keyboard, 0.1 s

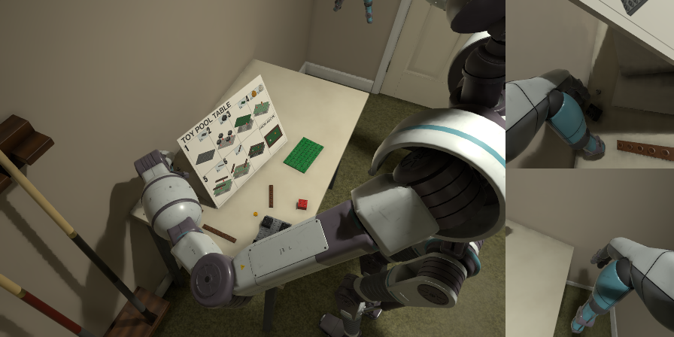R 385 754 1326, 0 100 0, -77 0 64, 119, tips 21 -14 152, 30 130 154, 6 130 155. L -319 1084 779, -15 99 0, 4 0 -100, 95, tips 22 0 153, 30 -116 154, 6 -116 154. Camera 1866, 0 80 61, 100 0 0

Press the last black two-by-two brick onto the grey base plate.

L> f2
